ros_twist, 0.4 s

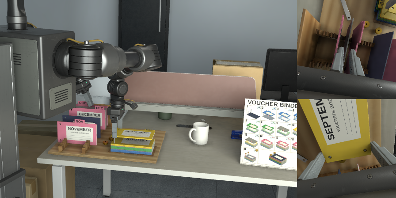R 545 -109 849, 0 0 -100, -96 -29 0, 104. L 654 111 922, 12 -38 -92, -96 -30 0, 14. Base. Camera -981 -974 1489, 87 41 -27, 43 -90 3

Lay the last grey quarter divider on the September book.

right_twist: {linear: {x: -0.001, y: -0.001, z: -0.027}, angular: {x: 0.00, y: 0.00, z: 0.00}}
right_gripper: {position: 0.095}
left_twist: {linear: {x: 0.000, y: 0.001, z: -0.045}, angular: {x: 0.00, y: -0.02, z: -0.02}}
left_gripper: {position: 0.000}
cmd_vel: {linear: {x: 0.000, y: 0.000}, angular: {z: 0.000}}
